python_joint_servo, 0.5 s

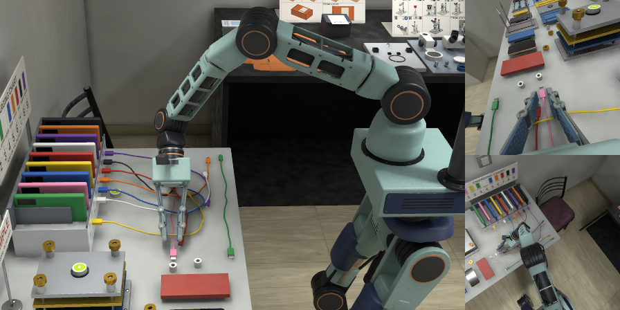R joints 8 64 -10 84 61 66 31, 560 55 47, -1 71 -70, 100 1 0, 23. Torso joints 420. Base. Camera 532 1285 1041, -8 -84 -53, -100 7 4
arm.servo_j([0.141, 1.125, -0.182, 1.470, 1.064, 1.153, 0.548])
arm.gripper.move(0.023)
torso.move(0.420)
base.move(0.000, 0.000, 0.000)

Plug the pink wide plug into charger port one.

arm.servo_j([0.128, 1.172, -0.162, 1.459, 1.088, 1.105, 0.540])
